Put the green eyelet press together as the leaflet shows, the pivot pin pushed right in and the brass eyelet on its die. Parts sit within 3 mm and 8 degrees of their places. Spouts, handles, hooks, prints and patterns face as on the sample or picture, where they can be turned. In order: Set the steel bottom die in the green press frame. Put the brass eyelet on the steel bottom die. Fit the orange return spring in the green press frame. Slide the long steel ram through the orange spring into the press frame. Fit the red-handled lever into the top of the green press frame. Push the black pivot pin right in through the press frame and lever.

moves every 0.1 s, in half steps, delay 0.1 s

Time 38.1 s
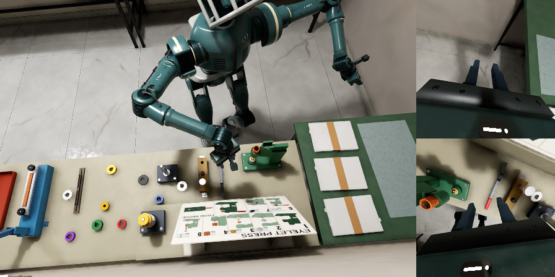C567 R508742325510599493419504442048e435679360 L688770447574567504505500400028e631700510

R443530464506534505500
R440532464506536505500
R441532465506536505500
R444530466506534505500
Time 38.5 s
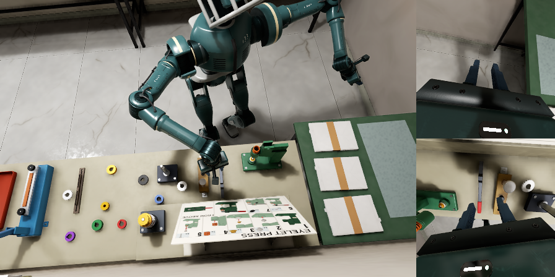C567 R497747318505600496407503463048e431683361 L688769447574567504505500400028e631700510

R450528467506532505500e499506498
R455524471505528504500e499506498
R469514480502520503500
R480508489502512503500
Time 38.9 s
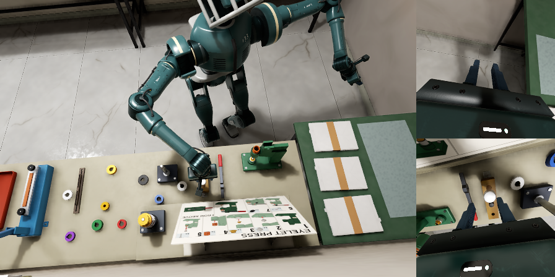C567 R485754310501600500401501489048e430686360 L688770447574567504505500400028e631700510

R491504494
hold
hold
hold
R502506499
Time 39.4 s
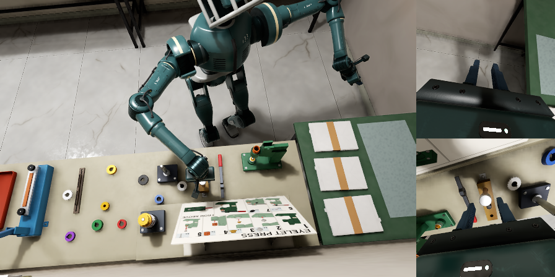C567 R483755309500600501400500492048e429686360 L688769447574567504505500400028e631700510

R502514499
R502524499
R500530500
R500526500
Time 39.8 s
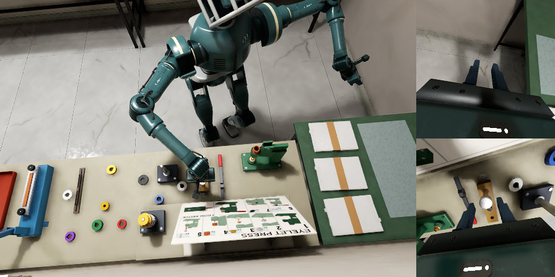C567 R483759309500600501400500492048e430688360 L688769447574567504505500400028e631700510

R500518500499502498500
R500508500
R498504501500500500500
hold
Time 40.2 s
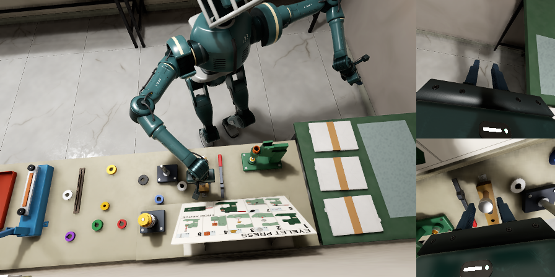C567 R483762309501600500400501493048e430689359 L688769447574567504505500400028e631700510

R500500500500500500477
hold
hold
hold
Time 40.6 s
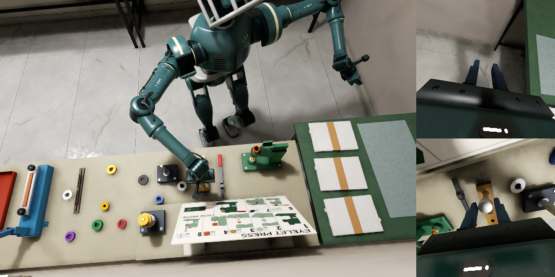C567 R483762309501600500400501493032e430690359 L688769447574567504505500400028e631700510

hold
hold
R500500500500500500494
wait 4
R500488500
R500476500
R502460499
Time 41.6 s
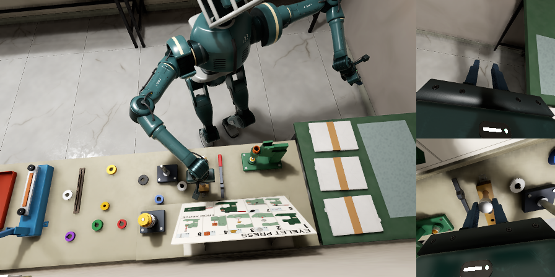C567 R483761309500600500400500493030e430689360 L688770447574567504505500400028e631700510

R502450499
R500446500
R503448500500502500500
R508456504500508500500
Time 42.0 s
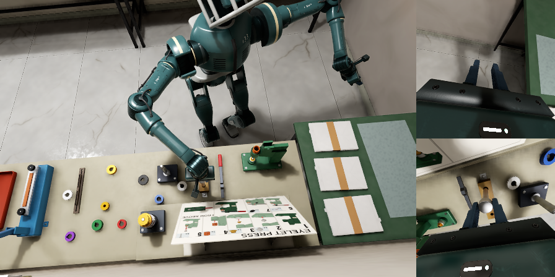C567 R483750309500600500400500493030e429686361 L688769447574567504505500400028e631700510

R516460508500514500500e508476504
R525456514500522500500
R533448519500530500500
R542446524500534500500
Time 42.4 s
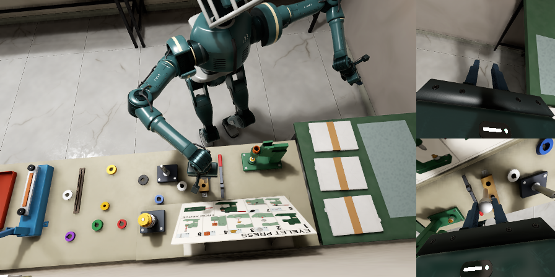C567 R487741311500600500400500506030e431681361 L688769447574567504505500400028e631700510

R546448527500536500500
R551448528500538500500
R553452531500538500500
R556456531500538500500e536466506
